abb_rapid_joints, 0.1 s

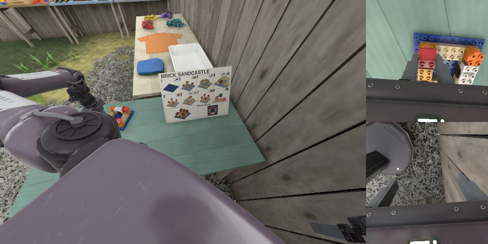R joints 159 66 -138 141 -84 28 110, 315 -266 286, 0 0 -100, 70 -71 0, 110. L joints 73 113 -106 78 -60 13 -5, 143 700 65, 0 0 -100, 88 47 0, 30. Torso joints 699. Base. Head 39 55. Camera 108 47 659, 44 36 -82, 63 -78 0
T_ROB_R: MoveAbsJ [159.0,66.4,-137.9,140.5,-83.8,28.2,110.0], vmax, fine, tool0;
T_ROB_R: g_MoveTo 110.0;
T_ROB_L: MoveAbsJ [73.0,113.3,-106.4,78.1,-59.5,12.7,-4.7], vmax, fine, tool0;
T_ROB_L: g_MoveTo 30.3;
Set_torso [699.2];
Set_base [0.0,0.0,0.0];
Set_head [39.2,55.4];

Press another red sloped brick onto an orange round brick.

T_ROB_L: MoveAbsJ [73.0,113.4,-106.6,78.3,-59.4,12.6,-4.5], vmax, fine, tool0;
T_ROB_L: g_MoveTo 45.3;
Set_head [39.1,55.4];
